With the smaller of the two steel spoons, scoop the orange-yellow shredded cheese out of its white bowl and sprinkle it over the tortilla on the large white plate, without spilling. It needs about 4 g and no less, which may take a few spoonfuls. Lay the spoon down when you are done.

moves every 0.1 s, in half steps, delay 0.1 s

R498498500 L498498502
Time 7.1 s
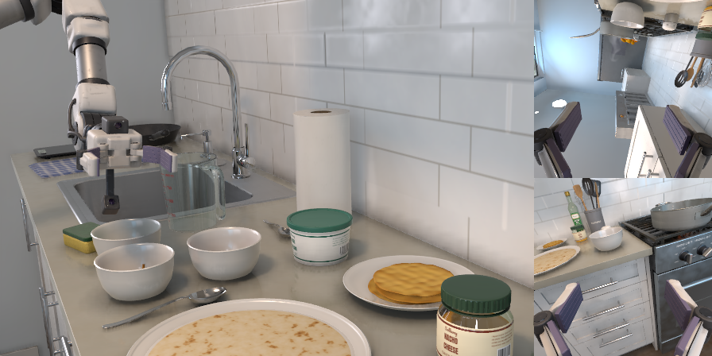C514 R411578314598509520518516403096e346496292 L454545455546507412588510547096e410477545

E505490
E516467
E528442
E534428
E530437
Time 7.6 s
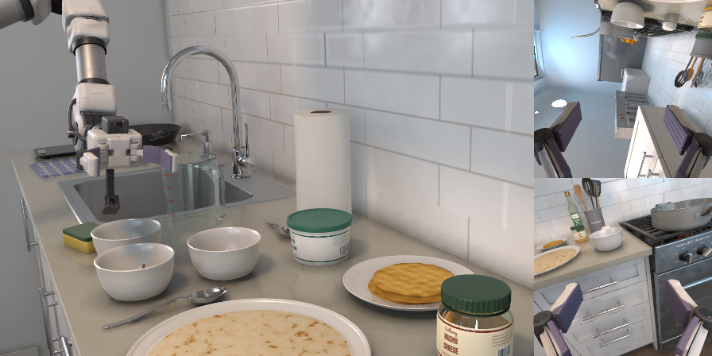C514 R411578314598509520518516403096e346496292 L454545455546507412588510547096e410477545

hold
hold
hold
hold
hold
R497498501
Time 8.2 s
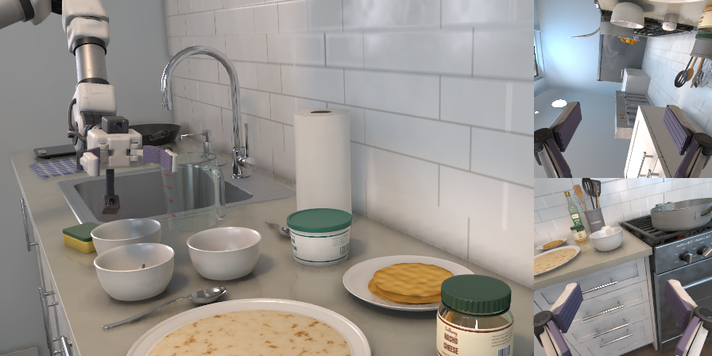C514 R411578314598509520518516403096e346496292 L454545455546507412588510547096e410477545

hold
L501498504498500499494
L512500516496498499500
L527504534493498496484
L547510557492498493500
L560514574492502493488
L567518586495504490500
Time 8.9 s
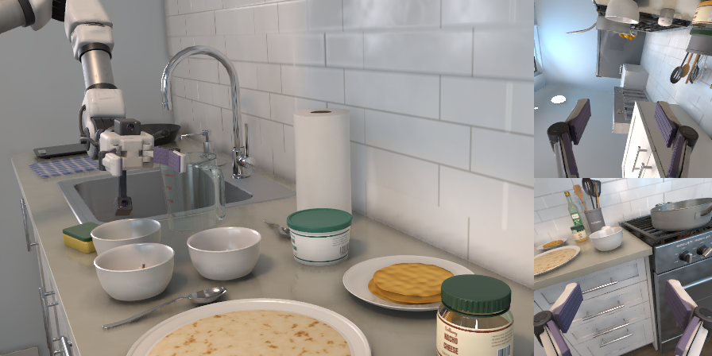C514 R411578314598509520518516403096e346496292 L461546463547501412588509547075e409483550

L564518590501508490490
L561512591507510490500
L559504592514512490490
L554496595518514491500
L551490598523514493491
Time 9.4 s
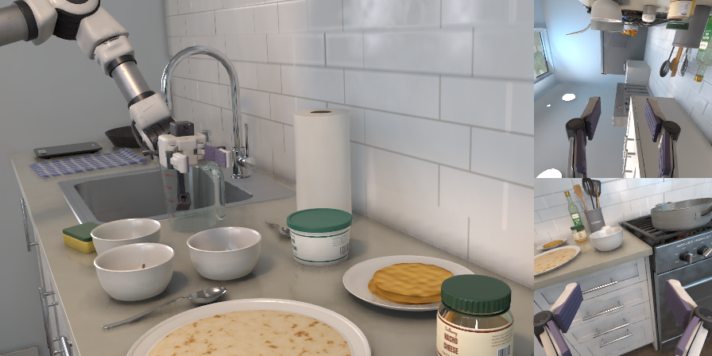C514 R411578314598509520518516403096e346496292 L477550485539502408592500539048e408489553

L547484597528514496500
L543480596532514500494
L538480590535510503500
L534486584537506508500
L528490578537504510500
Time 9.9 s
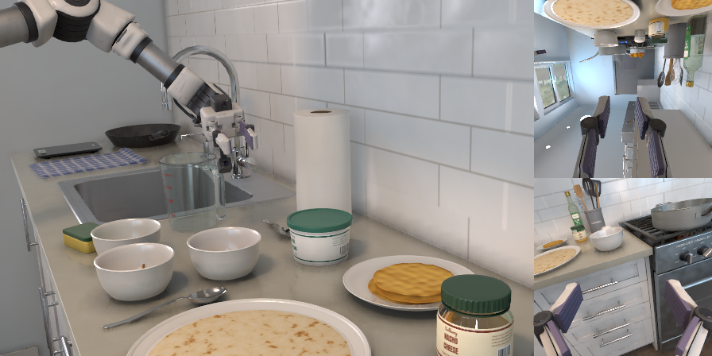C514 R411578314598509520518516403096e346496292 L488547507529522407596492527033e408489553

L522494574536502512500
L520498569536498512500
L518502569538496512500
L516504568537494514500
L512508567537492516500
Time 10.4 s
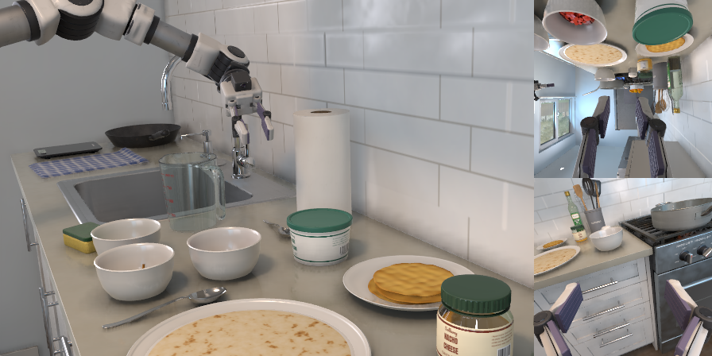C514 R411578314598509520518516403096e346496292 L495547529524555420597494525033e412488549

L508510566537490516500
L506514565535490515500
L503516564535488515500
L501516557531488514500
L499512544524492512500
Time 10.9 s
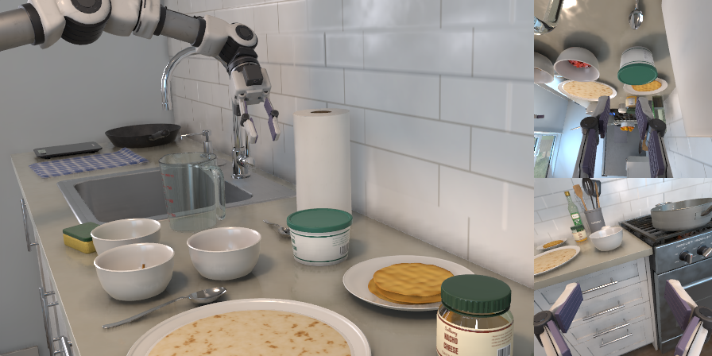C514 R411578314598509519518516403096e346496292 L497551546521579442595499532033e416491545

L498510527517494507500
L497504510
hold
hold
hold
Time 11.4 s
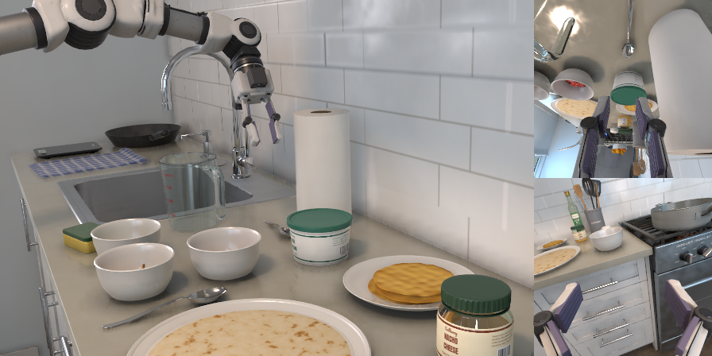C514 R411578314598509520518516403096e346496292 L497553551519585450593500536033e417492544

hold
hold
L495496496
L491494495
hold
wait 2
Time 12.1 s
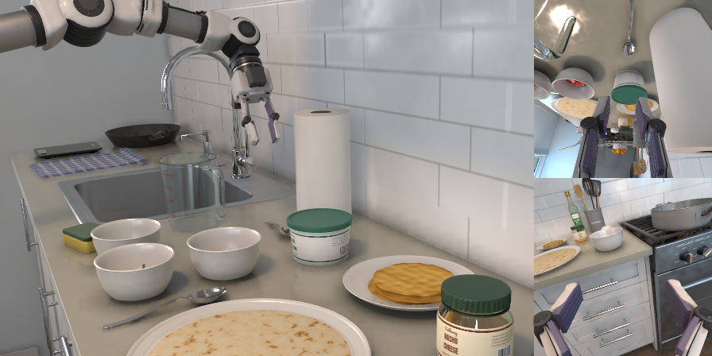C514 R411578314598509520518516403096e346496292 L497553551519585450593500536033e416491544

hold
R498504499 L497502497
R496516499e505518504 L497512497e507522492
R496532499e504534501 L494530498e506540494
R497546497e505550504 L494546498e506554494
R498552499e511554506 L496552499e506556494
